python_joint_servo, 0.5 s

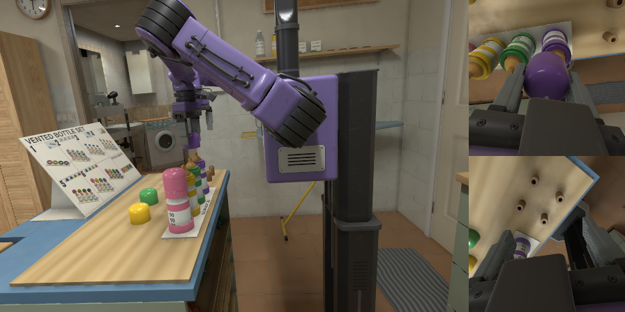R joints 146 72 55 126 74 119 -124, 381 -277 211, 0 1 -100, -72 -70 -1, 94. L joints 131 9 75 101 -23 -93 91, 363 -63 205, 0 1 -100, -32 -95 -1, 57. Torso joints 730. Base. Camera 137 784 344, 10 -97 -23, -99 -8 -8
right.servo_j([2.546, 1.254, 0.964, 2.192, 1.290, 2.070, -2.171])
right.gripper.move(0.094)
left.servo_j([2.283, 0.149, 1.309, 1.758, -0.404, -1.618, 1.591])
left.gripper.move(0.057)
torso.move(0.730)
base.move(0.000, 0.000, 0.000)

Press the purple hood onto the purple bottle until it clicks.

right.servo_j([2.553, 1.265, 0.954, 2.191, 1.274, 2.082, -2.182])
left.servo_j([2.270, 0.094, 1.311, 1.736, -0.424, -1.579, 1.602])
left.gripper.move(0.047)
